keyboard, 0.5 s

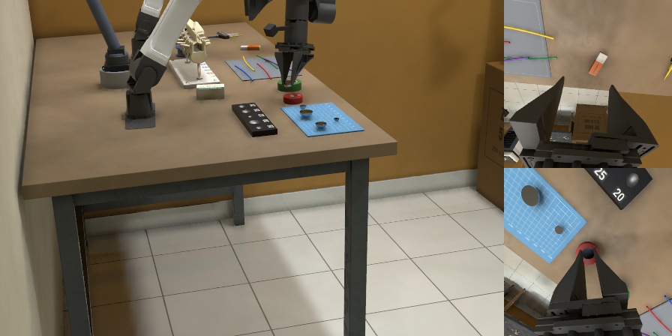R 70 489 1811, -7 97 -24, -93 2 37, 19. L -24 432 2383, 2 100 1, -15 -1 99, 75. Camera 548, -1 37 93, 100 3 0

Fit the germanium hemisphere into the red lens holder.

R> d10 f13 w5 q1 j1 x2
